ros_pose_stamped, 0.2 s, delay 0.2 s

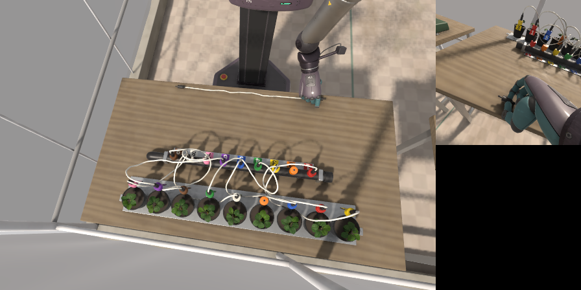R 346 271 6, 0 37 -93, 100 0 0, 0, tips 19 37 105, 19 58 107, 7 45 63, -10 42 56, -22 42 51. Base. Camera 865 17 909, -30 -11 -95, -15 99 -7
pose: {position: {x: 0.3456, y: 0.2708, z: 0.0056}, orientation: {x: -0.696, y: -0.693, z: -0.133, w: 0.135}}
gripper: {position: 0.0000}
thumb: {thumb_x: 0.0186, thumb_y: 0.0374, thumb_z: 0.1047}
index: {index_x: 0.0187, index_y: 0.0577, index_z: 0.1066}
middle: {middle_x: 0.0066, middle_y: 0.0446, middle_z: 0.0625}
ring: {ring_x: -0.0105, ring_y: 0.0422, ring_z: 0.0563}
little: {little_x: -0.0221, little_y: 0.0421, little_z: 0.0508}
base: {forward: 0.0000, left: 0.0000, turn_left: 0.000}

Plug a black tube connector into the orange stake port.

pose: {position: {x: 0.3821, y: 0.2549, z: 0.0435}, orientation: {x: -0.677, y: -0.723, z: -0.116, w: 0.075}}
thumb: {thumb_x: 0.0197, thumb_y: 0.0484, thumb_z: 0.0986}
index: {index_x: 0.0215, index_y: 0.0429, index_z: 0.0985}
middle: {middle_x: 0.0066, middle_y: 0.0456, middle_z: 0.0605}
ring: {ring_x: -0.0105, ring_y: 0.0432, ring_z: 0.0549}
little: {little_x: -0.0221, little_y: 0.0431, little_z: 0.0493}
